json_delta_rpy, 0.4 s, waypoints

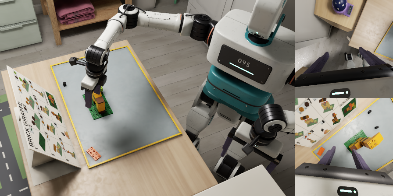R 508 -455 171, 3 -12 -99, -97 -26 0, 70. L 475 180 284, 0 0 -100, 0 -100 0, 128. Base. Camera 1082 163 1193, -54 -33 -77, -58 81 6

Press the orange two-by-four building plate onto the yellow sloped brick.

{"right": {"position": {"x": 57.9, "y": 47.2, "z": -48.6}, "rotation": {"roll": -4.3, "pitch": -1.7, "yaw": 28.4}}, "left": {"position": {"x": 0.2, "y": 0.1, "z": 0.4}}}
